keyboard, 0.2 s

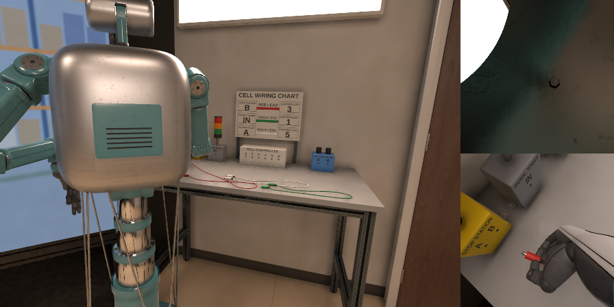R -254 318 1492, -60 60 53, 70 71 -2, 1, tips 18 35 106, 19 57 107, 6 45 63. L -556 384 843, 32 77 -55, 25 -63 -74, 96, tips 15 12 123, 21 -106 124, 4 -106 125. Base. Camera 1228, 1 20 98, 100 -3 0

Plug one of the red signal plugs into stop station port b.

R> d4 f5 w24 k3 e8 j4 x1
